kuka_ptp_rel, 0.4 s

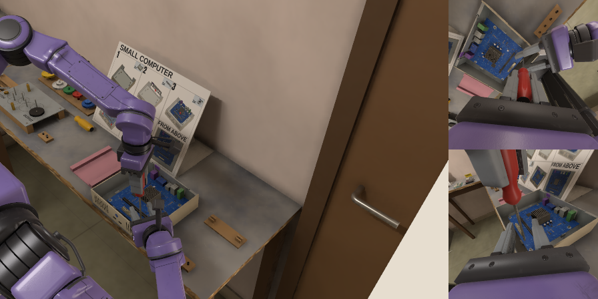R joints 19 72 124 126 133 14 -91, 413 -101 89, 39 87 -31, 91 -41 0, 36. L joints 114 0 71 89 91 88 -6, 413 -99 188, -1 0 -100, -87 -49 1, 24. Torso joints 754. Base. Camera -56 -701 974, 60 45 -66, 65 -75 8

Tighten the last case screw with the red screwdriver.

R: PTP_REL {A1 -1.90, A2 0.34, A3 1.87, A4 -0.07, A5 1.18, A6 0.73, A7 -1.72}
L: PTP_REL {A1 -1.36, A2 -0.87, A3 -0.25, A4 -0.81, A5 -0.88, A6 -0.47, A7 48.43}
L: GRIP(11.7)
